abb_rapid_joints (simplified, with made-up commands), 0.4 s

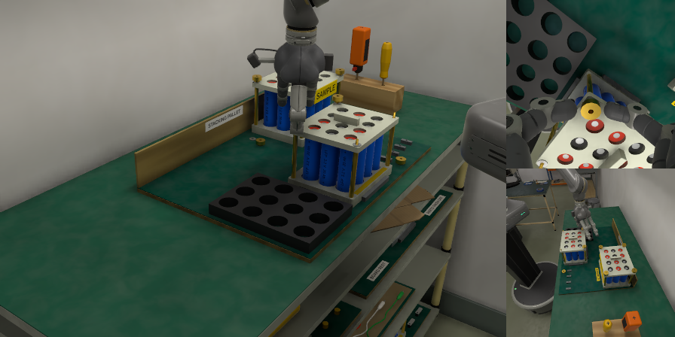R joints -65 46 -52 111 34 55 5, 531 204 157, 2 -1 -100, 84 -54 3, 32, tips 0 -29 158, 30 115 165, 0 26 160, -30 117 164. Torso joints 838. Base. Camera -393 843 623, 77 -45 -45, -50 -87 2
MoveAbsJ [-64.6,46.1,-51.6,110.7,33.8,54.7,4.9], v10, fine, tool0;
g_MoveTo 31.5;
Set_thumb [0.0,-28.6,157.9];
Set_index [30.3,114.9,165.2];
Set_middle [0.0,26.3,160.1];
Set_ring [-30.3,116.7,163.6];
Set_torso [838.3];
Set_base [0.0,0.0,0.0];

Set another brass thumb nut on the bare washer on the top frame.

MoveAbsJ [-64.6,41.2,-53.3,108.0,25.2,59.7,-1.6], v150, fine, tool0;
g_MoveTo 92.4;
Set_thumb [0.0,-64.2,176.2];
Set_index [30.3,125.3,156.1];
Set_middle [0.0,61.1,178.1];
Set_ring [-30.3,124.8,157.6];
Set_torso [837.1];
Set_base [-0.2,0.0,0.0];
